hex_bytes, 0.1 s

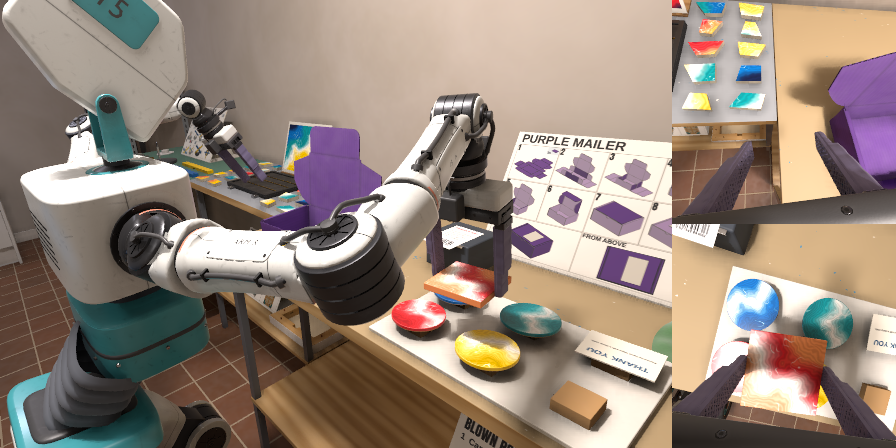R 187 341 623, 10 99 9, 71 -1 -71, 99. L -266 299 1238, 47 86 22, 67 -18 -72, 84. Base. Camera 460, -3 35 94, 100 8 0

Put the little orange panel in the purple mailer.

8626AD8067FD7FA8124D280080080080080080058E800800800
